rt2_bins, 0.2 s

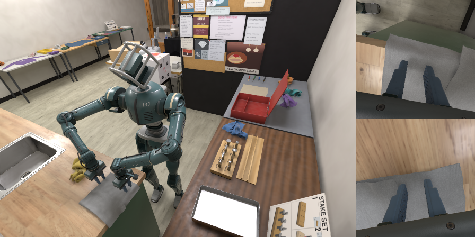R 449 -159 97, 0 0 -100, -99 15 0, 27. L 445 31 97, 0 -1 -100, 99 -15 0, 27. Base. Camera 844 551 1005, -74 -30 -61, -33 94 -7

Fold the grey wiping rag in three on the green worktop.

0 107 131 128 128 128 128 192 114 131 127 128 129 128 193 128 128 128
